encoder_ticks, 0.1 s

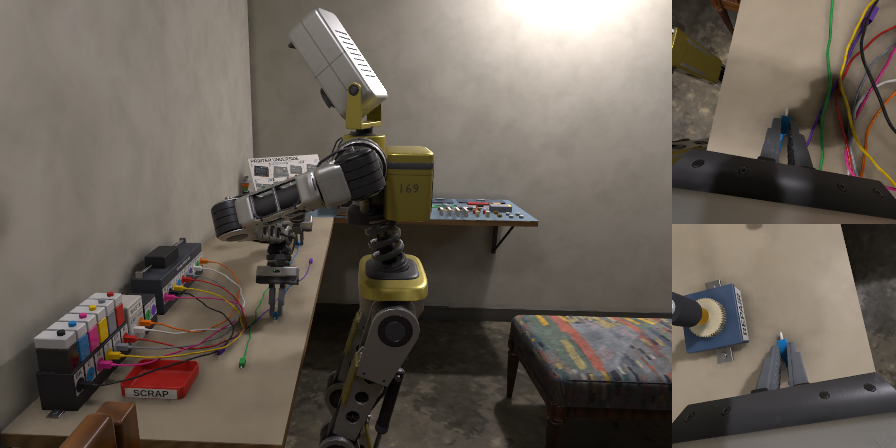R joints 68 87 -112 86 -122 50 -69, 289 -630 18, 1 -42 -91, -100 -2 0, 11. L joints 70 -4 -115 94 -107 93 14, 268 13 17, 0 42 -91, 100 -1 0, 11. Torso joints 453. Base. Camera 44 1190 579, 5 -96 -26, -100 -6 1
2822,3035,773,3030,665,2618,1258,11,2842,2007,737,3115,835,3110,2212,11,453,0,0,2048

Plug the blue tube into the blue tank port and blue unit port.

2838,3062,793,3062,664,2650,1239,0,2864,2013,754,3143,853,3128,2219,0,453,0,0,2048
